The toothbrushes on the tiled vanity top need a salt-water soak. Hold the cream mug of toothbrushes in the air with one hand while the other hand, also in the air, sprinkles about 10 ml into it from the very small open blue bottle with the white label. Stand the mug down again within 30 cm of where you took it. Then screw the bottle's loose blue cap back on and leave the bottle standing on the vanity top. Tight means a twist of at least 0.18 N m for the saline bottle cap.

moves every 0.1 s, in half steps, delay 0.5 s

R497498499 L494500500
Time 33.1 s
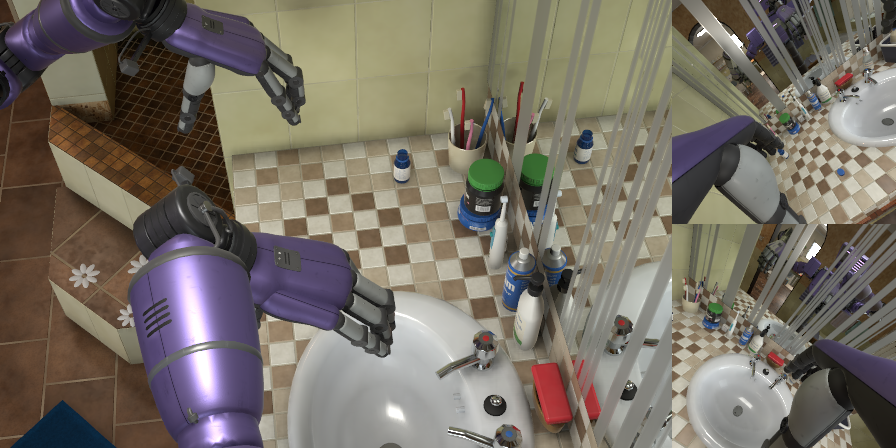C552 R479806443500600500599500512168t526481716i537682718m507683719r478684713l451681680e457739319 L442815562500600501401500488168t526519716i537318718m507317719r478316713l451319680e321814603

hold
L497498499i502500500m501500500r500518502l500504502
Li503500500m502500500r501572489l503539511
Li504500500m503500500r503602448l510593492
Lm503500500r504585407l513605443
R496498499 Lr503538420l509565421
Lr501506459l502517439
Ll500499478
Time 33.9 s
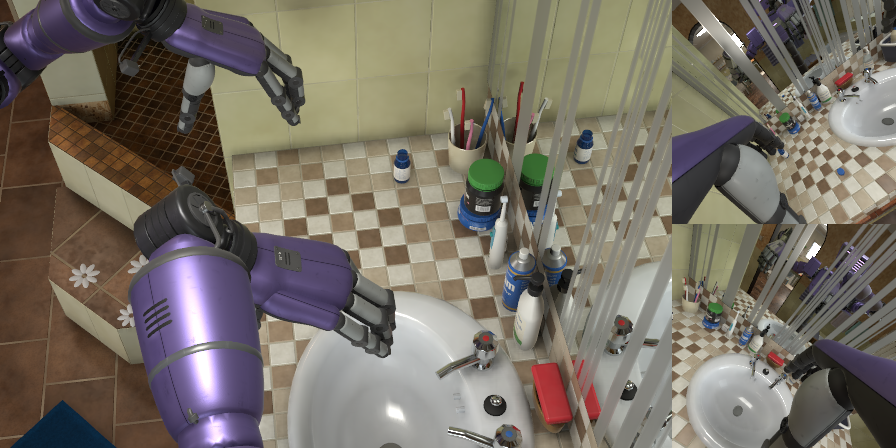C552 R479806443500600500599500512168t526481716i537682718m507683719r478684713l451681680e457739319 L442815562499600500401500488168t526518716i538318718m508317719r478329714l451323682e321813603

Lr501500497l502500496
Ll501500497
Ri501500500m501500500r500482502l500496502 Ll501500497
Ri503500500m502500500r501428488l503461511
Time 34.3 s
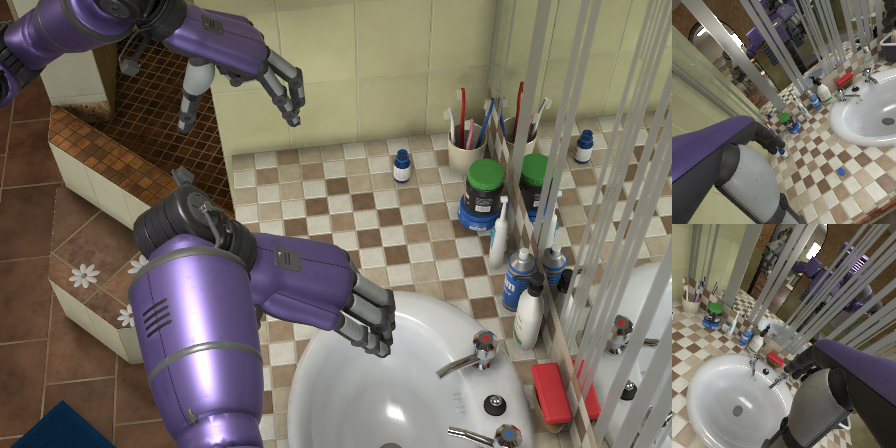C552 R478806443500600500599500512168t526481716i537682718m507683719r478684713l451681680e457739319 L442814562499600501401500487168t526519716i541318718m511317719r482430621l463435620e321813603

Ri504500500m503500500r503398448l510407492 Ll501499498
Rm503500500r504415408l513395443
Rr503463421l509435421
Rr502493459l502483439 Ll500499499
Rl500501478 Ll500499499
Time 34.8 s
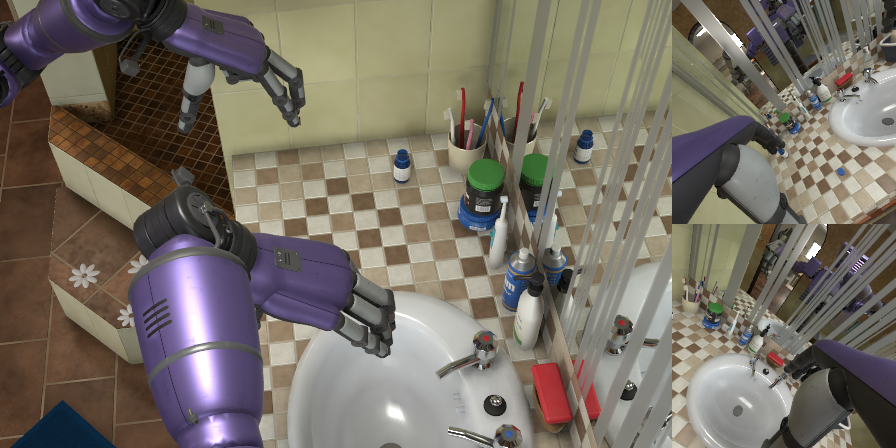C552 R478806443500600500599500512168t526482716i537682718m507683719r478680713l451680681e457739319 L442815562499600500401500488168t526519716i541318718m511317719r483430616l463434607e321813603

Rt500501500i501498501m500499500r501500497l500502490 Lt500499500i500502501m500501500
R496504501502500499500t500509502i501488501m500491500r500501498l501502495 L501502504499496496500t500491502i500512501m500509500
R494510506506498500500t500514502i500486501m500488500 L511510509496488493500t500486502i500515501m500512500
R492520513510498503500t500514501i500489500m500488500 L522520514492482490500t500486501i500511500m500512500
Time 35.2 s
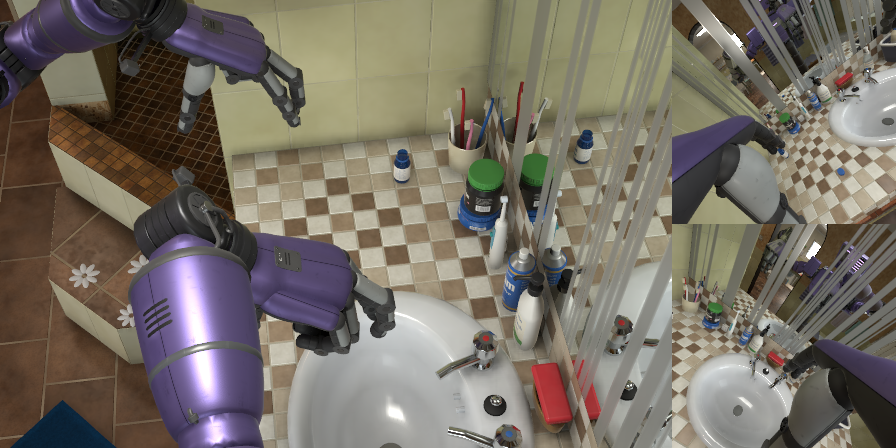C552 R478805443500600500599500511168t526481716i541682718m511683719r482570627l463565632e457739319 L442815562499600500401500488168t526519716i541318718m511317719r483430615l463433606e321813603

R491526516514498504500i500490499m500488500 L529526517492476488500i500510499m500512500
R489532518514498504500i500489500m500488500 L532528521491474486500i500511500m500512500
R488532519516496503500i500489500m500488500 L534528520492472484500i501511500m500512500
R487530517516496503500t500503498i500488500m500488500 L532528521492472484500t500497498i501512500m500512500
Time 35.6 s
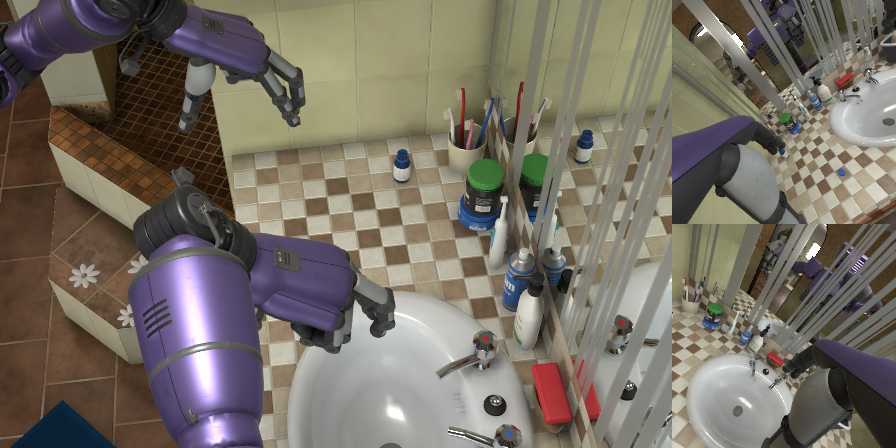C552 R478806443500600500599500511168t526483716i542678720m511680719r483570616l462568605e457740319 L443815563500600500401500486168t526517716i541322720m511320719r483430615l463432605e321814603

R489530517516498503500t500510500i500489500m500488500 L534530520492472484500t500490500i500511500m500512500
R491530518516498505500t500512500i500488500m500488500e508552480 L534530520492472484500t500488500i500512500m500512500
R489532518516498505500t500511500i500488500m500488500e507548477 L534532518492472484500t500488500i500512500m500512500
R489532517514498504500t500511500i500488500m500488500e507552477 L532532519494472483500t500489500i500512500m500512500
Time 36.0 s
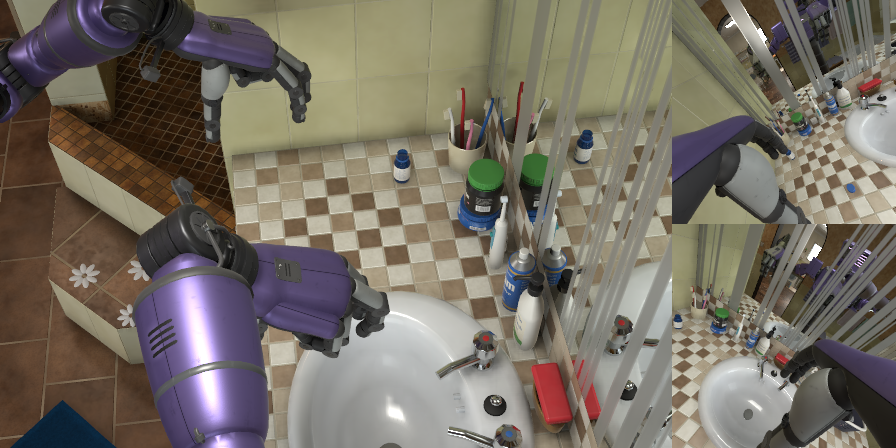C552 R477811447499600507599500513139t526499721i541662719m511666719r483571616l463568605e459746316 L449819566508600495404506472139t527501721i541338719m511335719r483430615l463432605e320823599

R489530517514498504500t500511500i500488500m500488500 L531532517494472483500t500489500i500512500m500512500
R489530518516496503500t500511500i500488500m500488500 L531532517492472484500t500489500i500512500m500512500
R489532518516496503500t500511500i500488500m500488500 L531536517492472484500t500489500i500512500m500512500
R489534518516498503500t500511500i500495500m500495500 L531536517492470484500t500489500i500505500m500505500
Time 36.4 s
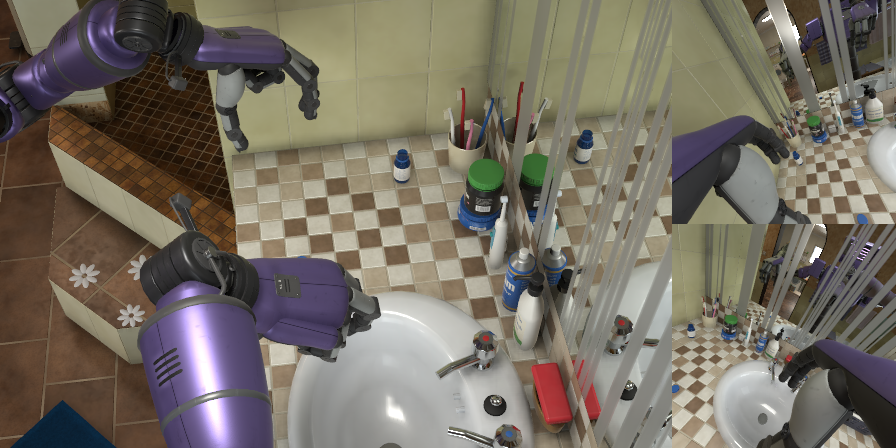C552 R475818452496598520599501516114t526507718i541646720m511648719r483571616l463568605e460755312 L459826570522597489415514449114t527493718i542355719m511352719r483430615l463432605e319834594

R489532517516498503500t500511500i500496500m500495500 L529536516492470484500t500489500i500503500m500505500
R489532517516498503500t500511500m500496500 L529536516492472484500t500489500i500501500m500504500
R489532517516498505500t500505500i500499500m501500500e497558480 L526538514492472484500t500496500i500501500m501500500
R489534518516498505500t500505499i500497499m500496499r500500498l500500498e497554478 L526540514490472484500t500495499i500504499m500503499r500499498l500500498
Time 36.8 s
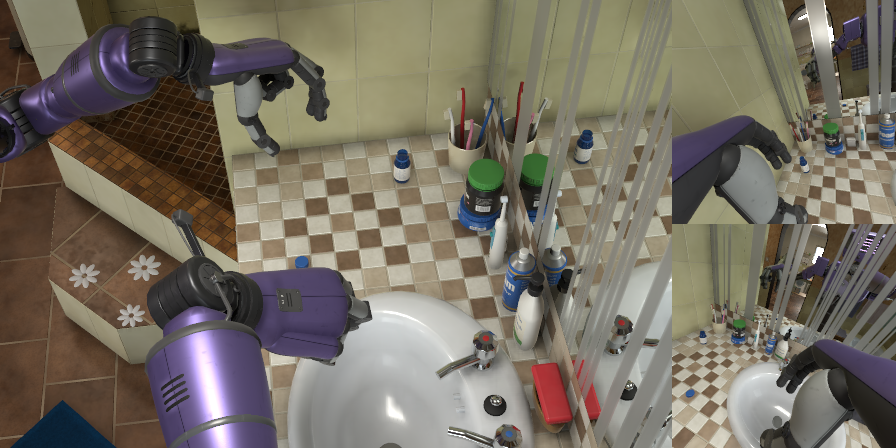C552 R473825457493595530598502518084t526520718i541630720m511632719r483571616l463568605e461764309 L468833574535593488429518432084t527479718i542371720m511368719r483430615l463432605e320844587

R489532518516498503500t500504500i500499500m500499500r499500500l501500500e495558485 L527540516490470484500t500496500i500501500m500501500r500499500l501500500
R489532518516498503500t500503500i500499500m500499500e493564481 L528540514493470486500t500495500r500500501
R489532518516498503500t500509499i500497500m500497499r500500497l501500498e492562484 L528540514493472486500t500496500i500501500m500501500r499500500l501500500
R491534518516498503500t500502500i500501500m500501500r500500501l501500500 L527540512490472484500t500489498i499505499m500506499r500500495l500500496
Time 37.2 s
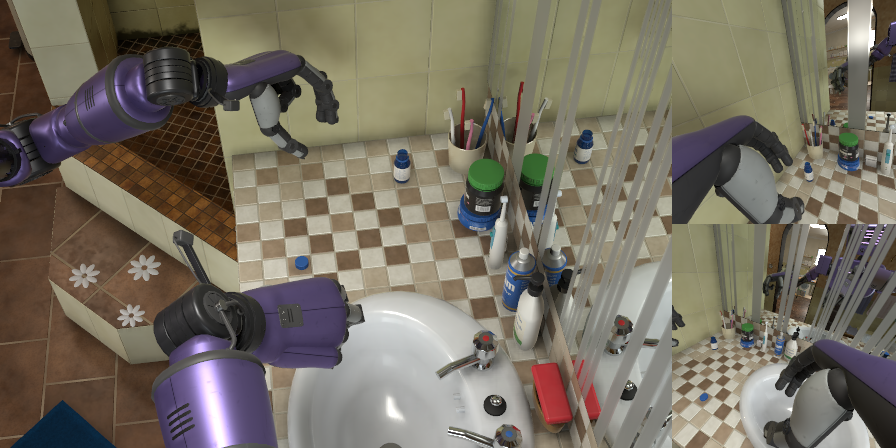C552 R472832462490591540598501521063t526534718i541622720m511624719r483571616l463568605e461775305 L476841578548587491448520417063t527465718i542377720m511376719r483430615l463432605e323856578

R489534518516498503500m500501500r500500501l500500501 L528540514490472484500t499500500i500499500m500500501r500500501l500499500
R489534518516498503500m500502501 L528540514492470484500m500498500r500500502l500500501
R491532518516498503500 L528540514493470486500
R491532518516498503500 L529540511490470484500m500499500e556528434
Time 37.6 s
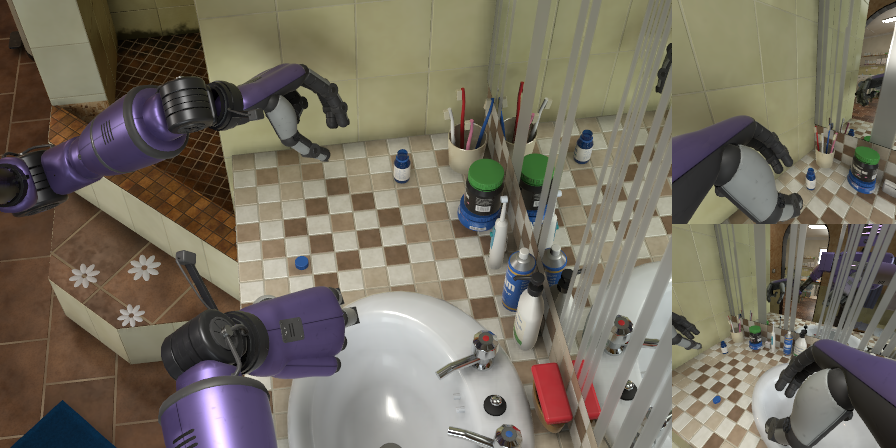C552 R470839467487586549597502523055t527540718i541621719m511622719r482570615l463568604e460785302 L483849582559581496469517406055t527460718i542379719m511378719r483429615l463432604e327867566

R491534518516498503500 L529540511490470484500
R489534518516500503500e482558491 L530540513493472486500
R489534517516500505500 L533544510494474487500
R489534518516498503500 L541548514494480489500
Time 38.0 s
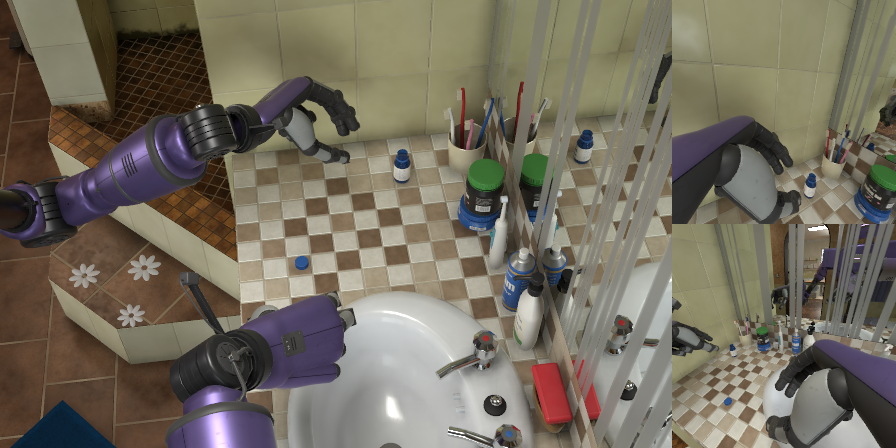C552 R468846472483580558597501526053t527542718i541622719m511622719r483570616l463568605e458797300 L490858586568574503491512401051t526457717i541379719m511379719r483430615l463431604e333876553

R491536518516498503500 L549554515496488493500e557500468
R493530515514500504500 L547550513499494496500e549494483
R493520511510500503500 L535538509e540492488
R494508506 L518518502e532492493
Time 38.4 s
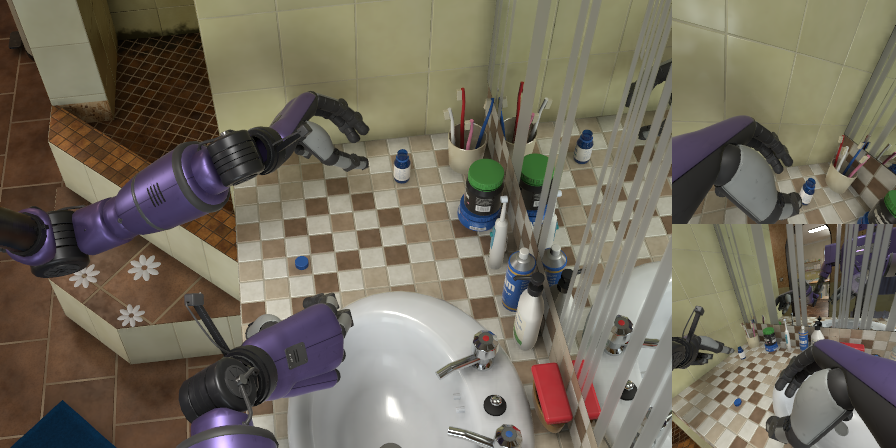C552 R466853477480573566596501528054t527542718i541622719m511623719r482570616l463568605e455809298 L497866590574567513513504401054t526458718i542378719m511378719r483430615l463432604e340882539

R496500501502502499500
hold
hold
hold
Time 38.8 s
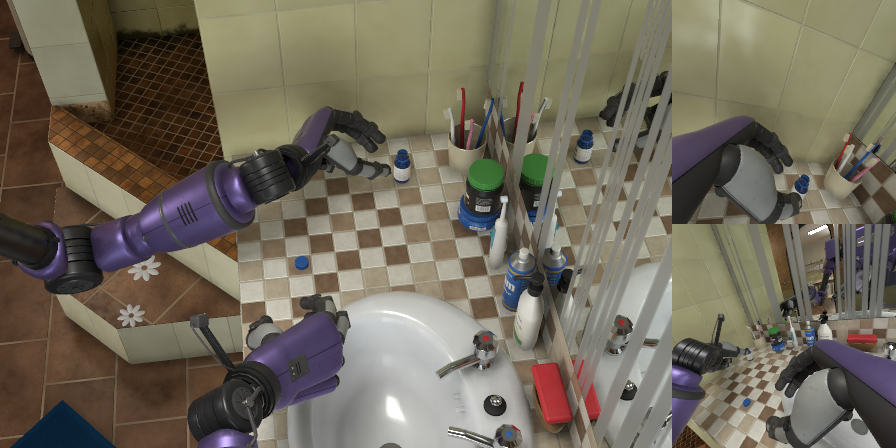C552 R465860481477566572595500530054t527542718i541622719m511622719r482570616l463568605e451821296 L506876593575563518523500403054t526458718i542378719m511378719r483430615l463432604e348883532

hold
hold
R496498499 L496496501
hold
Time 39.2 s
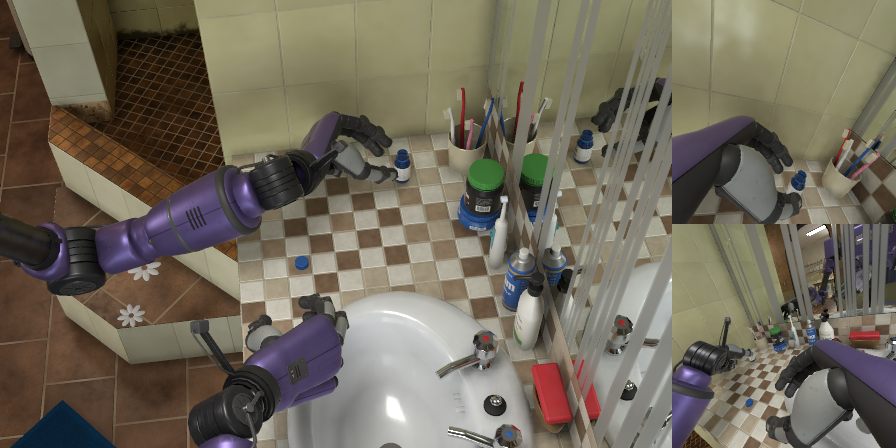C552 R464861482476563574595500530054t527542718i541622719m511622719r482570616l463568605e449824296 L510880593576563518524500403054t526458718i542378719m511378719r483430615l463432604e349883531

R496498501
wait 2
L505506502
L512516504
L519526506
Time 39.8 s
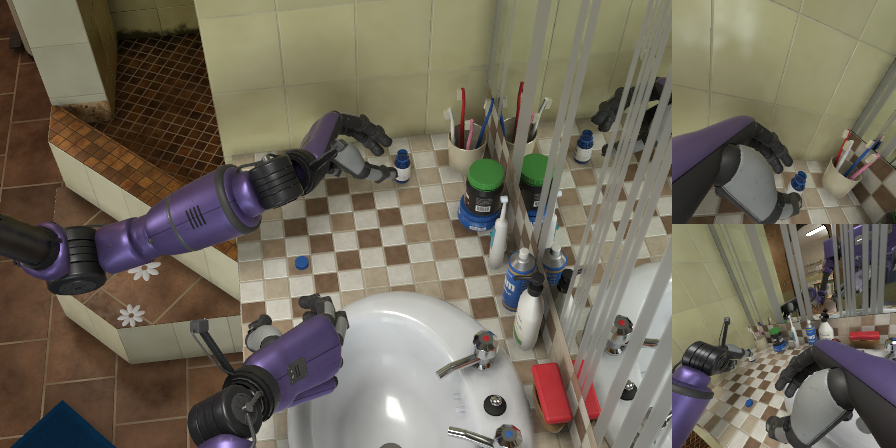C552 R464861482477563574595500530054t527542718i541622719m511622719r482570616l463568605e449824296 L510880594576563518523500403054t526458718i542378719m511378719r483430615l463432604e349883532

L522532509500498500500
L524530509
L522528509
L515520507e530490500
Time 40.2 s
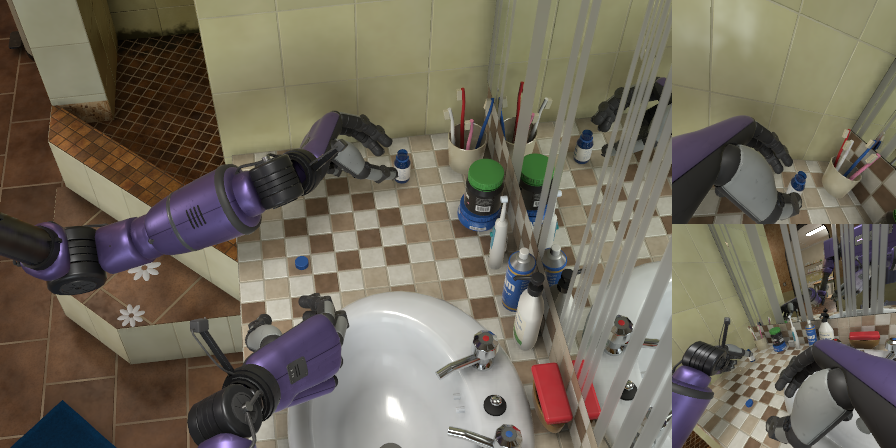C552 R464861482477563574595500530054t527542718i541622719m511622719r482570616l463568605e449824296 L510880594576563518523500403054t526458718i542378719m511378719r483430615l463432604e350883531

L508512504e524490502
hold
L497498499
hold
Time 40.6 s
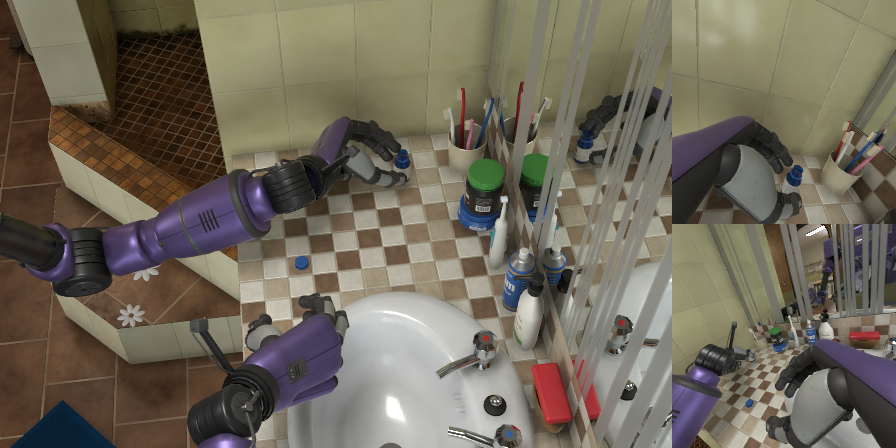C552 R464861482477563574595500530054t527542718i541622719m511622719r482570616l463568605e449824296 L515887596575563518524500403054t526458718i542378719m511378719r483430615l463432604e353883530

hold
Lt500496500i500504500m500504500
Lt500495500i500505500m500505500
L498498501t500495500i500505500m500505500
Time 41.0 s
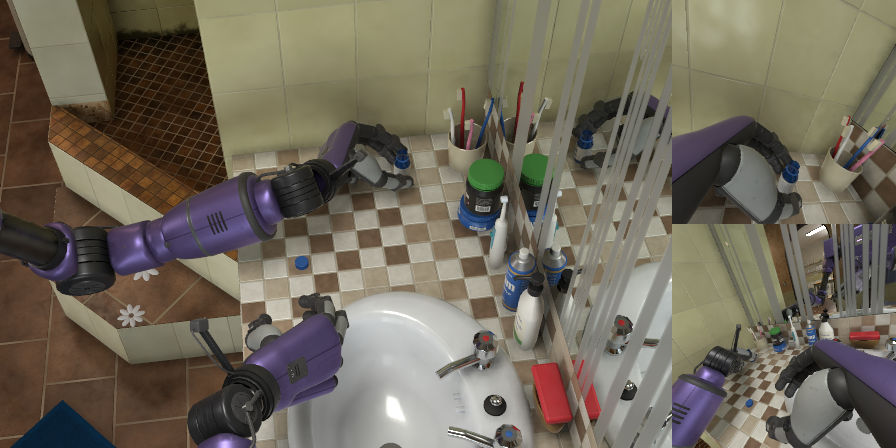C552 R464861482477563574595500530054t527542718i541622719m511622719r482570616l463568605e449824296 L519891597575563519524500403054t526458718i542378719m511378719r483430615l463432604e355882530

Lt500496500i500505500m500505500
Lt500496500i500505500m500505500
Lt500496500i500505500m500505500
Lt500496500i500505500m500505500
Lt500496500i500505500m500505500
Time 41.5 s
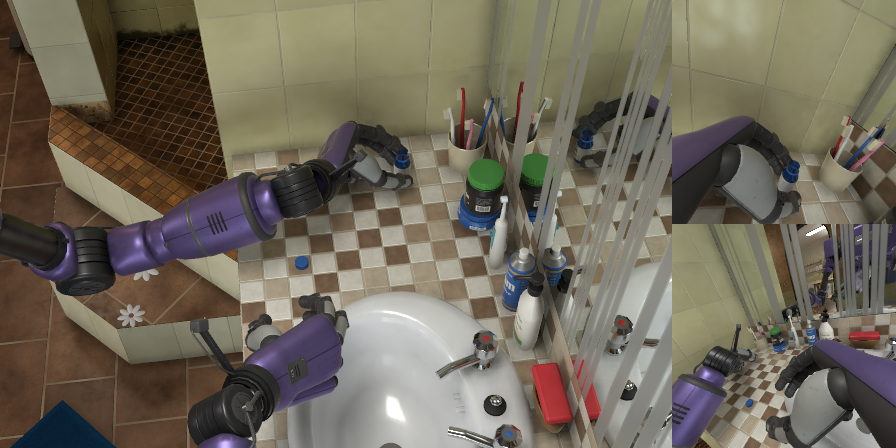C552 R464861482477563574595500530054t527542718i541622719m511622719r482570616l463568605e449824296 L518891597575563519524500403046t526454718i542382719m511382719r483430615l463432604e355882530

Lt500496500i500505500m500505500
Lt500501500i500501500m500501500
Lt500495499i499502499m500502499r500500499l501500499
Lt501489497i499504498m500504497r500500495l501499496
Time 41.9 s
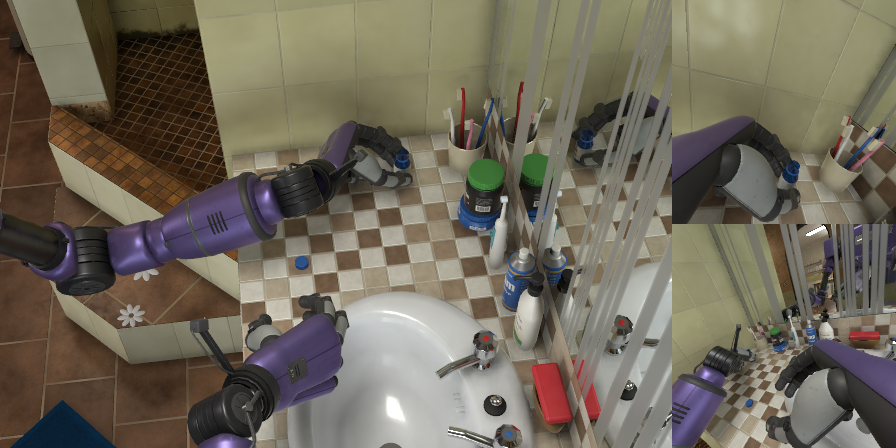C552 R464861482477563574595500530054t527542718i541622719m511622719r482570616l463568605e449824296 L519891597575563519524500403035t526450718i542388719m511388719r483430615l463432604e355882530

L497494499t501485496i499506498m500506497l501499495
L497478499r500500495l501499496
L497458497r500499495l501499496
L487446492500506500500t501488497r500499495l501499496
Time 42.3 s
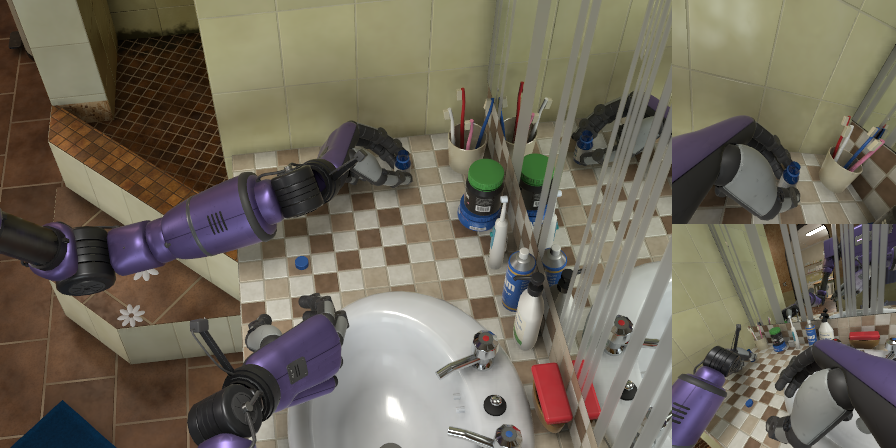C552 R464861482477563574595500530054t527542718i541622719m511622719r482570616l463568605e449824296 L518891597575563519524500403032t526449718i542392720m511391720r483430615l463432604e355882530

L472446480500512500500r500499495l501499496e495494521
L449460463500520500500r499499495l500499496e453502529
R496498499 L429478448500530500500e416508533
L420488439499536498500r499499495l500499496e393508539
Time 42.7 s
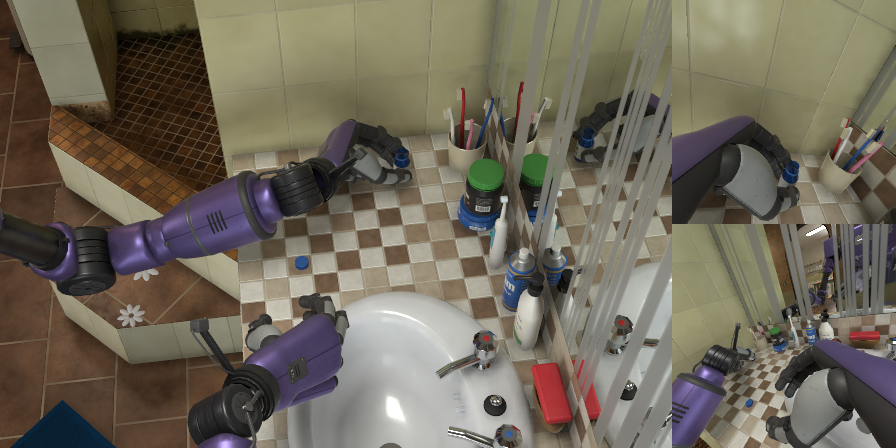C552 R464861482477563574595500530054t527542718i541622719m511622719r482570616l463568605e449824296 L518888597575563519524500403028t526446717i541392719m511392719r483430610l463430599e355882530

L415490436499536498500e388500543
L416492434500538500500r500498497l500499497e388488545
L416494434500538500500e390478548
L416498434498538501500r500497499l500499499e391470552
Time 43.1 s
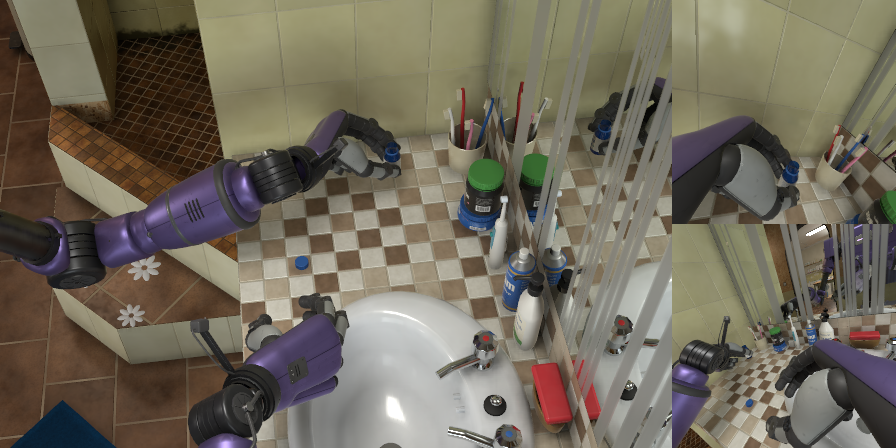C552 R464861482476563574595500530054t527542718i541622719m511622719r482570616l463568605e449824296 L511879590577563511514500401028t526446717i541392719m511392719r483429603l463429593e349882534

L418502433498538501500e396460555
L418504433498538501500r499498499e399450556
L418506433498538501500e403442557
L418510433498538501500e408432557
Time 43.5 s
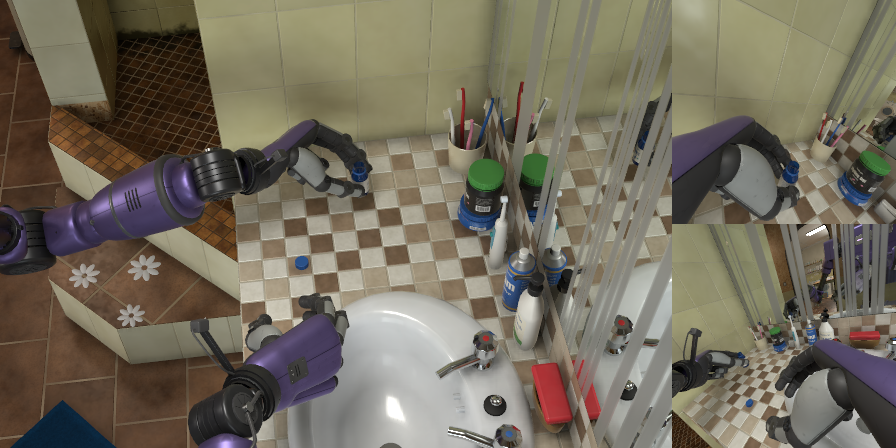C552 R464861482476563574595500530054t527542718i541622719m511622719r482570616l463568605e449824296 L493877575577563491487501401028t526446717i541392719m511392719r483428599l462427590e322883543

L418512433498536501500e417424560
L420514434496536501500e428416561
L423516436496536501500e441412563
L431518441498532501500e458412563
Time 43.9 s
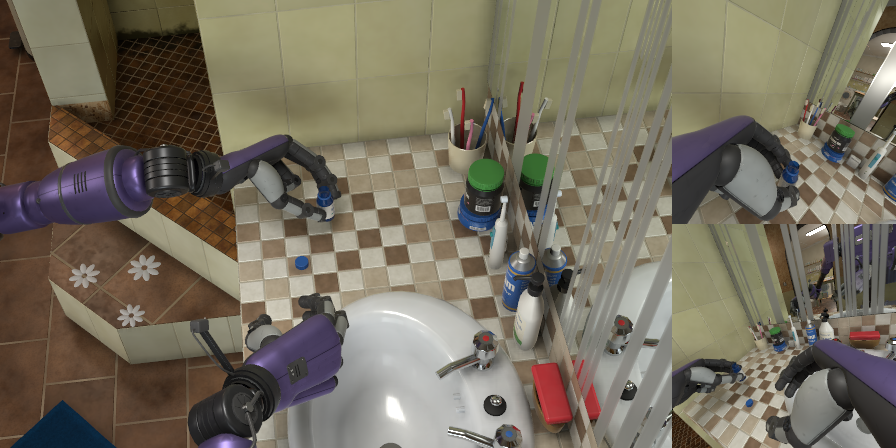C552 R464861482476563574595500530054t527542718i541622719m511622719r482570616l463568605e449824296 L475877560572563471462501408028t526446717i541392719m511392719r482425598l461427589e294875553

L438526449498528501500e476422559
L461538467498518501500
L481548488
L493538498496504501500
